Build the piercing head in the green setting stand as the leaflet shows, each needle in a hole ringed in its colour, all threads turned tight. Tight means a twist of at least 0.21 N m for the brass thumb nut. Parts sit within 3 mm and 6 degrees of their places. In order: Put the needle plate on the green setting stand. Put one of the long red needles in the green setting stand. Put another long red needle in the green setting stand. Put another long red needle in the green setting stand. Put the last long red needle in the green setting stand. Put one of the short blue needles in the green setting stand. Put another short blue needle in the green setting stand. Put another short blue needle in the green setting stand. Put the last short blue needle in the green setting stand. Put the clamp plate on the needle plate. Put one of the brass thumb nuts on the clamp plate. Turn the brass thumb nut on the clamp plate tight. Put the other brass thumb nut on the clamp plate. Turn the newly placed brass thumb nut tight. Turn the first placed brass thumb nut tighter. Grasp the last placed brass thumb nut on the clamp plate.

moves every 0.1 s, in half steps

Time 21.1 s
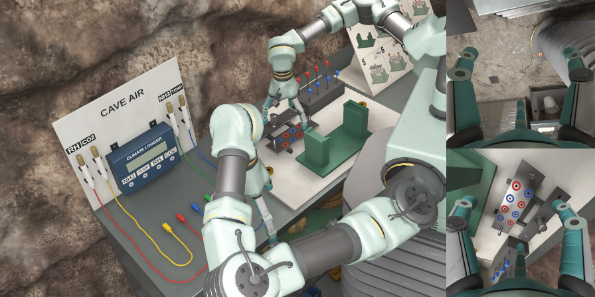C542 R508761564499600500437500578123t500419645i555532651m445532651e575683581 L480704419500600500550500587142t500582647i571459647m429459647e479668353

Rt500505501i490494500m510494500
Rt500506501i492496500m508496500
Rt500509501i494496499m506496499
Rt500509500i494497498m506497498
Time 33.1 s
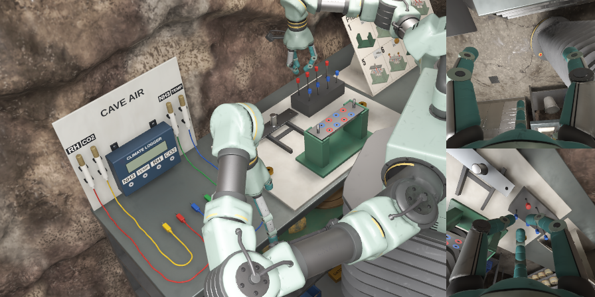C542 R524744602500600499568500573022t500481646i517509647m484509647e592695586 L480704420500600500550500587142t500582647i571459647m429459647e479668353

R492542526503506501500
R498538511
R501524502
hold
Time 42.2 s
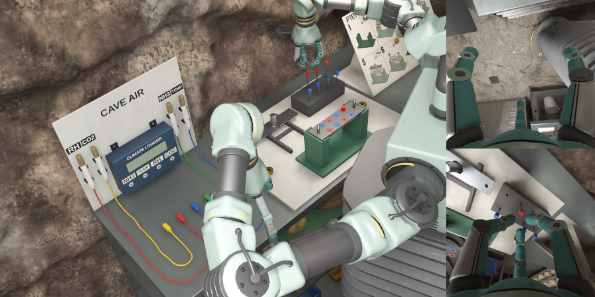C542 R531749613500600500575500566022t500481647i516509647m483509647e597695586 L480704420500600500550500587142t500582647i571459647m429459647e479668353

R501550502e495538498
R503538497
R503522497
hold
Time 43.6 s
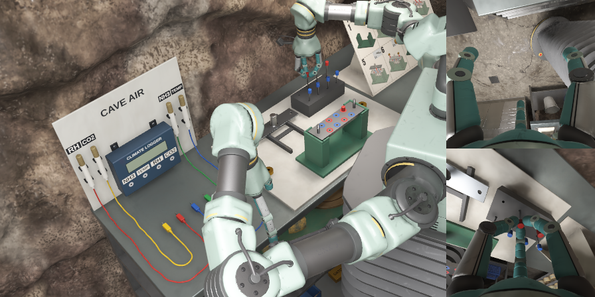C542 R531758613499600501577500564009t500488647i511506648m489506648e597701586 L480704420500600500550500587142t500582647i571459647m429459647e479668353

R504486499t500504497i493496495m507496495
R504472499499500498500t500509494i487493491m514493491
R501444497499498498500t500513492i483491488m518490488
R501418497499494498500
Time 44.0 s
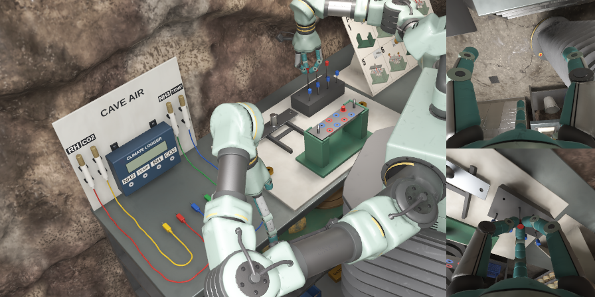C542 R531752613500600500577500564007t500489646i510505646m490505646e597699586 L480704420500600500550500587142t500582647i571459647m429459647e479668353

R499394496500486500500t500512494i484491490
R501380496500476500500
R502374487500468500500
R504378471499466498500
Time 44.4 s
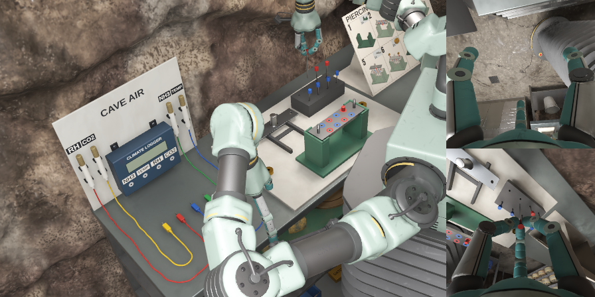C542 R531732612500600500567500574007t500489646i510505646m490505646e596688586 L480704420500600500550500587142t500582647i571459647m429459647e479668353

R506400440499464498500
R510428409500464500500
R512460387500464500500
R515482376500466500500
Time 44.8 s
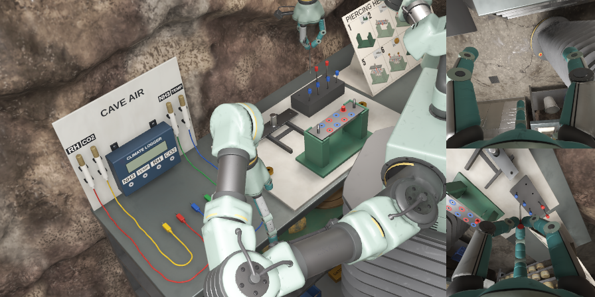C542 R533721597500600501549499587007t500489646i510505646m490505646e599680586 L480704420500600500550500587142t500582647i571459647m429459647e479668353

R513494372499466498500e511514502
R513498372499466498500
R513500372497466499500
R513498372498466501500
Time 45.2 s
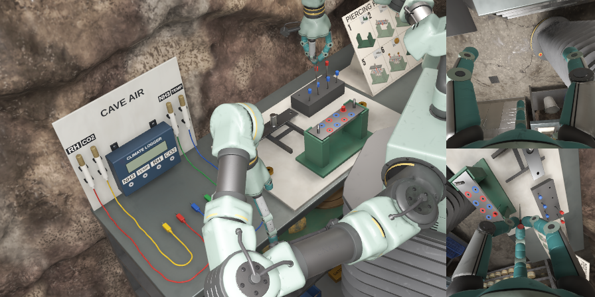C542 R535720575501600501530499595007t500489646i510505646m490505646e601682586 L480704420500600500550500587142t500582647i571459647m429459647e479668353

R514498369498466501500
R514498369498466501500
R512498370497464499500
R512500374497464499500
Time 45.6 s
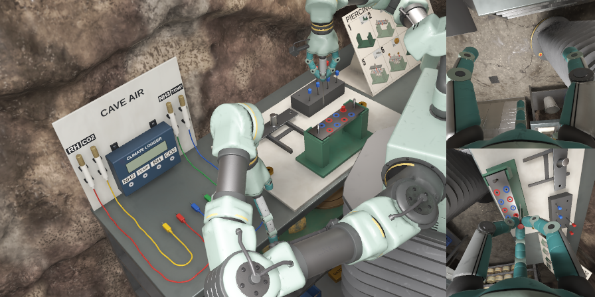C542 R537721553500600501509499600007t500489646i510505646m490505646e596682586 L480704420500600500550500587142t500582647i571459647m429459647e479668353

R512504385497464499500
R511508402498468501500
R510516433498474501500
R508522463498484501500
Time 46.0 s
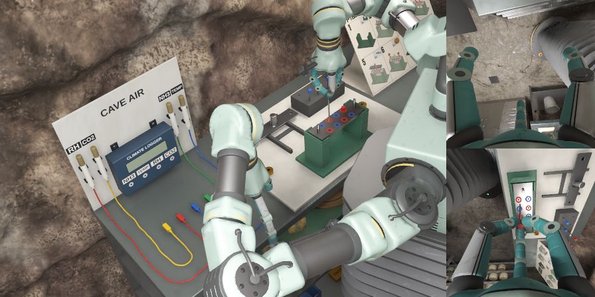C542 R538723537500600501491499600007t500489646i510505646m490505646e586683584 L480704419500600500550500587142t500582647i571459647m429459647e479668353

R503518486500492500500
hold
hold
R503498501498500501500
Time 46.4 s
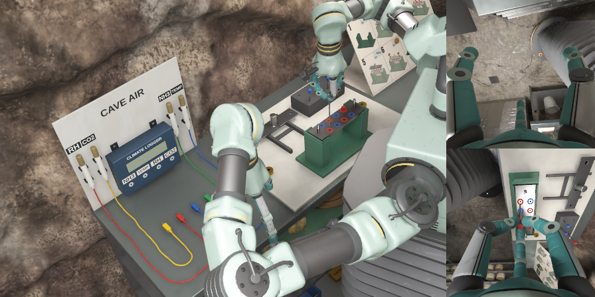C542 R538725536500600501488499599007t500489646i510505646m490505646e585685584 L480704420500600500550500587142t500582647i571459647m429459647e479668353

hold
hold
R503508501
R503520501
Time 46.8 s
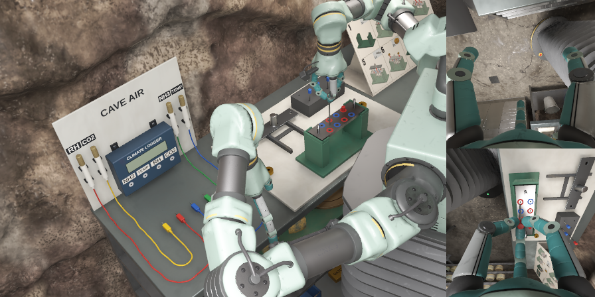C542 R538725536500600500488500599007t500489646i510505646m490505646e585685584 L480704419500600500550500587142t500582647i571459647m429459647e479668353

R503528501
R503526501
R502516499
R504508499
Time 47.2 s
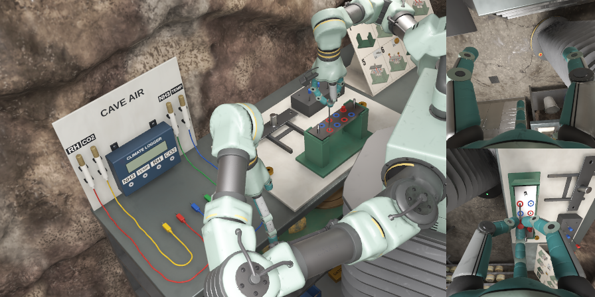C542 R538730536500600500488500599007t500489646i510505646m490505646e586688584 L480704420500600500550500587142t500582647i571459647m429459647e479668353

hold
hold
hold
R502510499e498514501
R502526499e496528499
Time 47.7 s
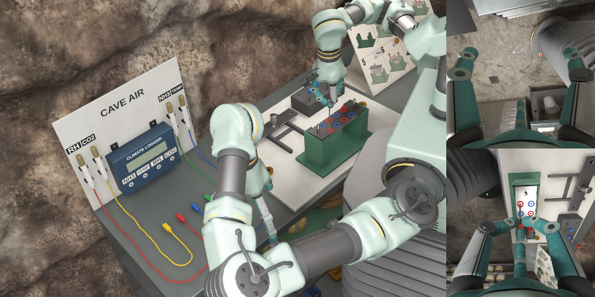C542 R538730536500600500488500599007t500489646i510505646m490505646e586689585 L480704419500600500550500587142t500582647i571459647m429459647e479668353

R504556499e499542498
R504580499e506550500
R506594500e510558498
R506592500500500500500e509560497
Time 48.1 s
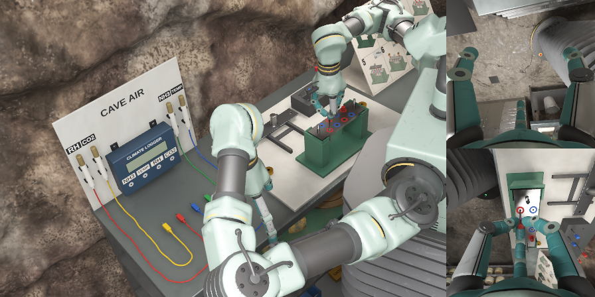C542 R538743536501600500488500599007t500489646i510505646m490505646e587697585 L480704419500600500550500587142t500582647i571459647m429459647e479668353

R504574501t500511495i484492490m518491489
R504550499
R502526499
hold
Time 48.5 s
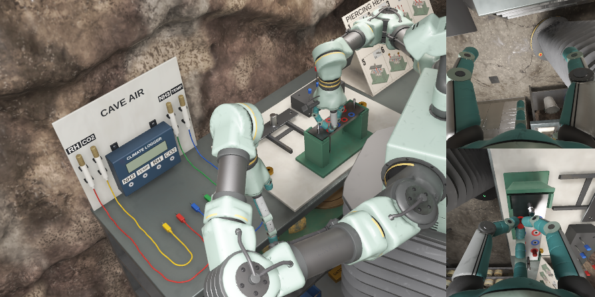C542 R539754536501600500488500599007t500489646i510505646m490505646e588704584 L480704420500600500550500587142t500582647i571459647m429459647e479668353

hold
hold
R502498499t500506497i491496495m509495495
R502494499t500500499i499500500m501500500
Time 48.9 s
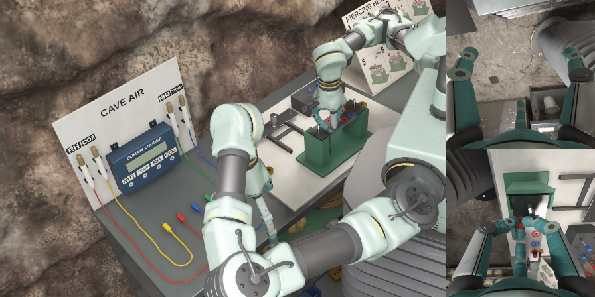C542 R539754536500600500488500599007t500489646i510506646m490506646e589704584 L480704419500600500550500587142t500582647i571459647m429459647e479668353

R502482499t500498500i501501500m499501500
R503466501500502500500t500497500i502501500m498501500
R503442514500508500500t500497500i503502499m497502499
R502426535500518500500t500495500i505503499m495503499
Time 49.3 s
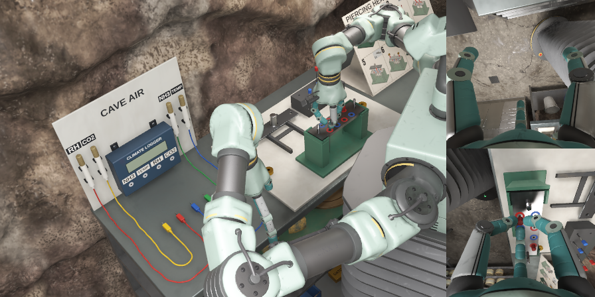C542 R539748537501600500491500600014t500485646i512507646m487507646e588701585 L480704420500600500550500587142t500582647i571459647m429459647e479668353

R503440573500530500500i505503500m496503500
R505466607500540500500
R506490630500544500500
R505498638503546501500t500499500
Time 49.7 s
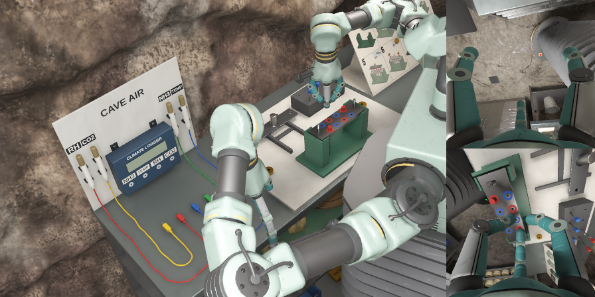C542 R539742556501600499514500599022t500482646i516510646m484509646e599696587 L480704419500600500550500587142t500582647i571459647m429459647e479668353

R506500640503544501500
R505500638503544501500
R503498637502544499500
R504498635502546499500
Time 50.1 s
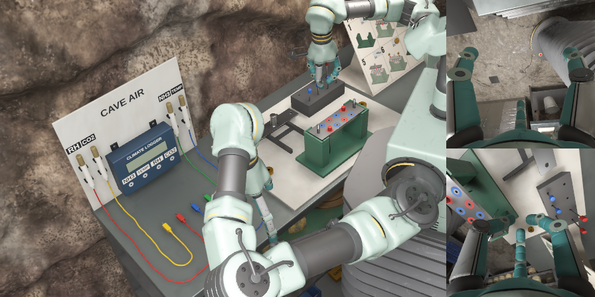C542 R539742580501600500540500592022t500481646i517510646m484509646e608694587 L480704420500600500550500587142t500582647i571459647m429459647e479668353

R504498635502546499500
R505498637503546501500
R505498637503544501500
R503502633503544501500
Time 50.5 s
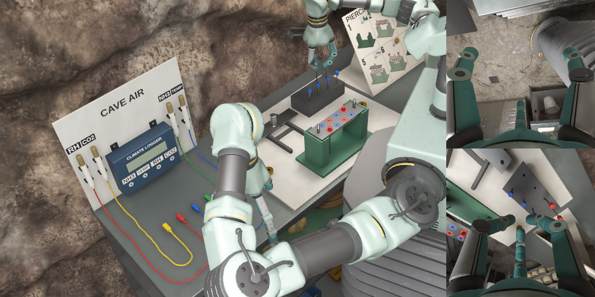C542 R540742604501600500564500577022t500481646i517510646m484509646e608693587 L480704420500600500550500587142t500582647i571459647m429459647e479668353

R503518620503544501500
R502536599503544501500
R503554561502536499500
R499562528502524499500
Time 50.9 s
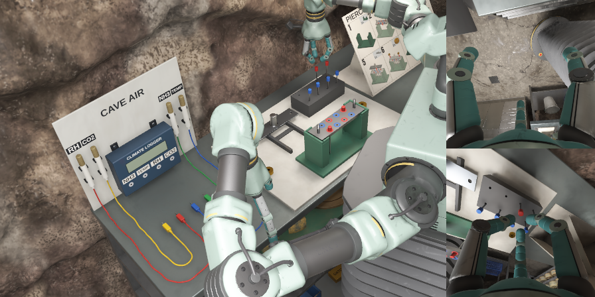C542 R540749621501600500580500559022t500481646i517510646m484510646e602695587 L480704420500600500550500587142t500582647i571459647m429459647e479668353

R499558504502512499500
R501546497501506502500e495534498
R501526496501502502500
hold
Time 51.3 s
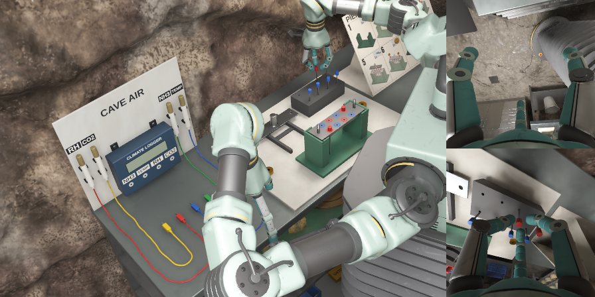C542 R540757621500600500583500556022t500481646i517510646m484510646e602700587 L480704420500600500550500587142t500582647i571459647m429459647e479668353

hold
R501496497
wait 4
R501496496
hold
hold
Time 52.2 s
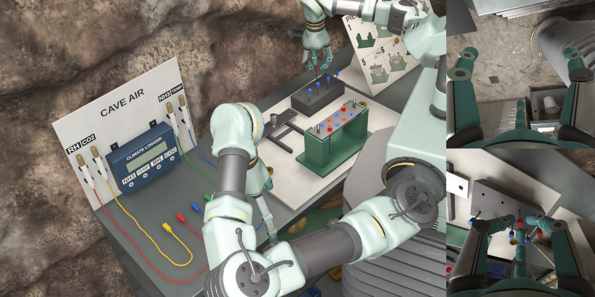C542 R540757621500600500583500556022t500481646i517510646m484510646e602701587 L480704420500600500550500587142t500582647i571459647m429459647e479668353

hold
R503498497t500503500i497498500m503498500
R503502497t500504500i496498500m504498500
R503504497t500504500m504497500
Rt500504500i496498500m504497500
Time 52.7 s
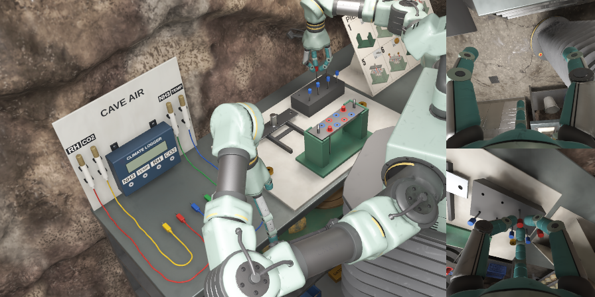C542 R540758620500600500583500556014t500485646i513508646m487507647e602701586 L480704420500600500550500587142t500582647i571459647m429459647e479668353

R501500496t500504500i496498500m504497500
R501496496t500504500i496498500m505498500
R501486497t500504500i496497500m505498500
R501468497t500503498i496497497m505498497
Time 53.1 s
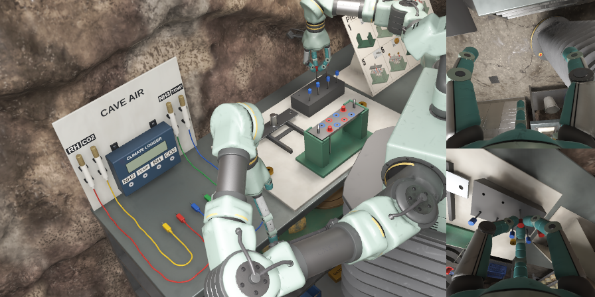C542 R540757620500600500583500556009t500488647i511506648m490506648e602701587 L480704420500600500550500587142t500582647i571459647m429459647e479668353

R501438497500496500500t500507496i490494494m510493493
R501408497500492500500t500512493i484491489m515490489
R503384497500480500500i484492490
R502370493500472500500
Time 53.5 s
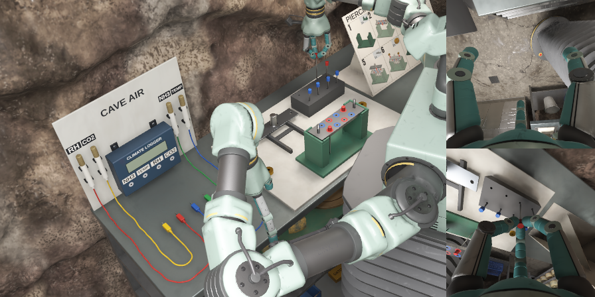C542 R540742620500600500579500562007t500488646i510505646m491505646e602694587 L480704420500600500550500587142t500582647i571459647m429459647e479668353

R504368477500464500500
R507378455500462500500
R514410421500462500500
R518444391500462500500
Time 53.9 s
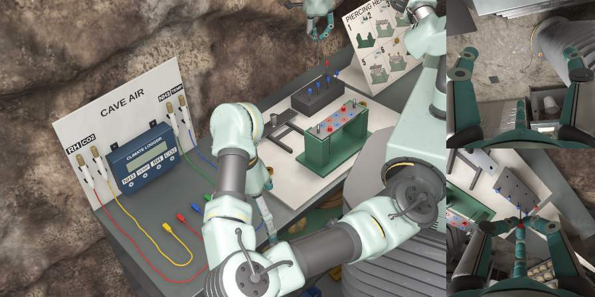C542 R541722612500600500563500578006t500489646i510505646m491505646e604683586 L480704420500600500550500587142t500582647i571459647m429459647e479668353

R521474371499462498500
R523490364499460498500
R522498362499460498500
R522500362498462501500e515516501
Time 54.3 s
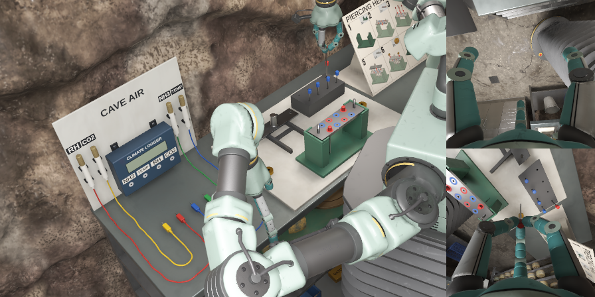C542 R545720589500600501542499591006t500489646i510505646m491505646e612682586 L480704420500600500550500587142t500582647i571459647m429459647e479668353

R521500363498462501500
R522498362497462499500
R522498362497462499500
R522498362497462499500
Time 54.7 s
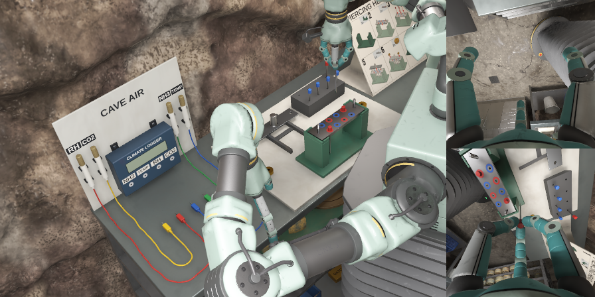C542 R548720565500600501520499598006t500489646i510505646m491505646e612684586 L480704420500600500550500587142t500582647i571459647m429459647e479668353

R519504372498462501500
R517508388497462499500
R512518421497470499500
R507524455497480499500
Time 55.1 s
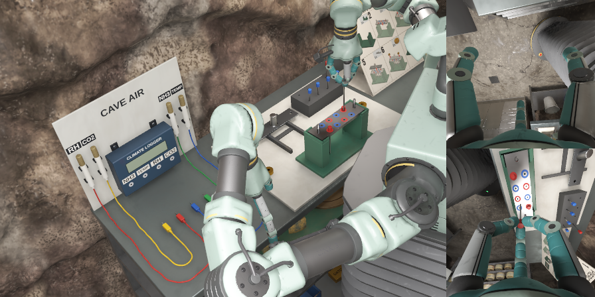C542 R551723547501600501499499600006t500489646i510505646m491505646e605685587 L480704419500600500550500587142t500582647i571459647m429459647e479668353

R504520482
hold
hold
hold
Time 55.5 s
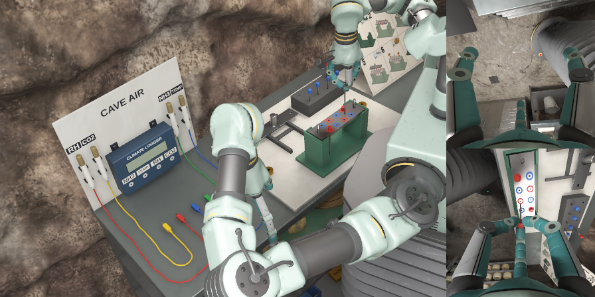C542 R551725546501600500497500600006t500489646i510505646m491505646e604686587 L480704420500600500550500587142t500582647i571459647m429459647e479668353

Ri484494491m514490491
hold
hold
hold
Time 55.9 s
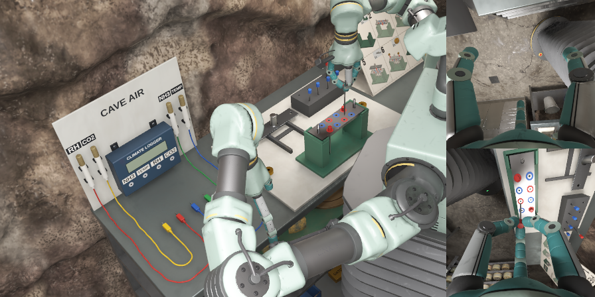C542 R551725546501600500497500600006t500489646i510506646m491505646e604686587 L480704420500600500550500587142t500582647i571459647m429459647e479668353

R502500499
hold
hold
hold
R502508499
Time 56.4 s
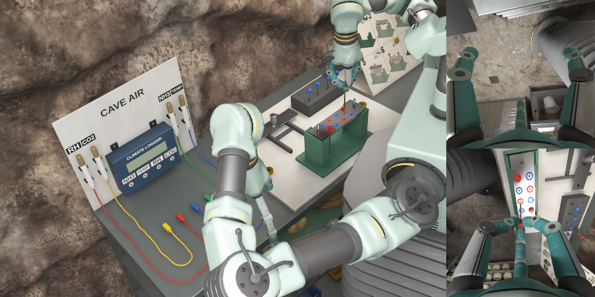C542 R551725546501600500497500600006t500489646i510506646m491505646e604686587 L480704420500600500550500587142t500582647i571459647m429459647e479668353

R502518499
R502526499
R502526499i486493491m514490490
hold
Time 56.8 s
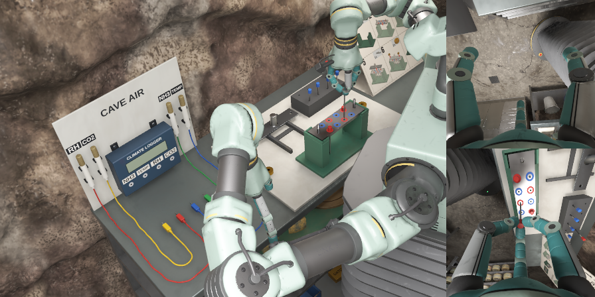C542 R551729546501600500497500600006t500489646i510506646m491505646e605689587 L480704420500600500550500587142t500582647i571459647m429459647e479668353

R504508499
hold
hold
hold
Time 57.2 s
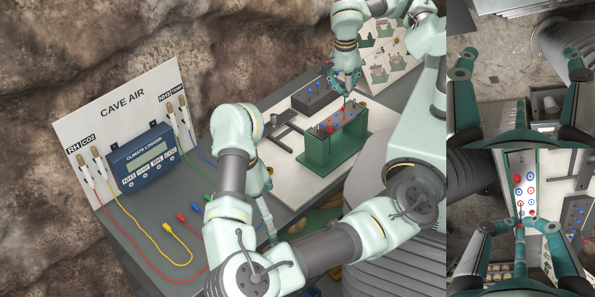C542 R551730546501600500497500600006t500489646i510506646m491505646e605689587 L480704420500600500550500587142t500582647i571459647m429459647e479668353

R502510499
R502526499
R502556499
R502580499
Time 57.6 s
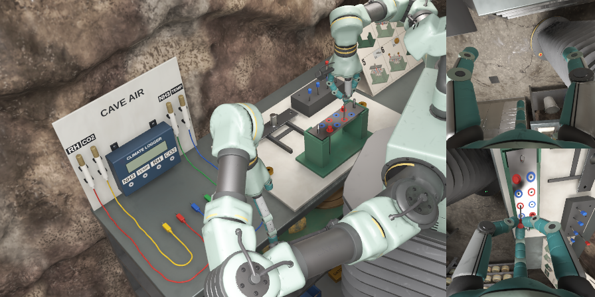C542 R551736546501600500497500600006t500489646i510506646m491505646e605692587 L480704420500600500550500587142t500582647i571459647m429459647e479668353

R504594501
R504592501
R504572501
R502550499
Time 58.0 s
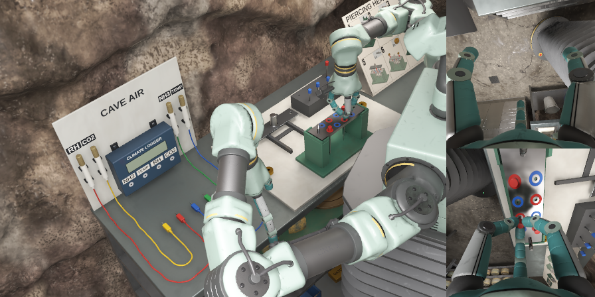C542 R551752547501600500497500600006t500488646i510506645m491505646e608700587 L480704420500600500550500587142t500582647i571459647m429459647e479668353

R502526499
hold
hold
hold
Rt500506497i493496496m507495496
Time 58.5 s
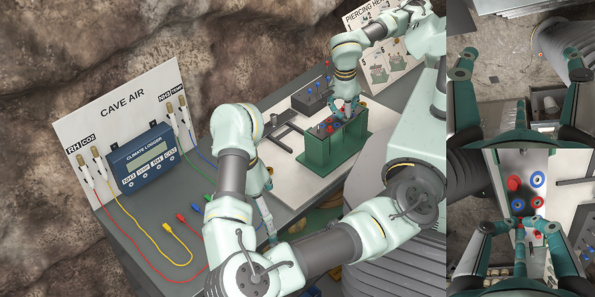C542 R551754547501600500497500600006t500489646i510506646m491505646e608701587 L480704420500600500550500587142t500582647i571459647m429459647e479668353

R502494499t500499500i499500500m501500500
R502484499t500498500i501501500m499501500
R502468499t500497500i502501500m498501500
R502442510501502502500t500497499i503502499m497502499
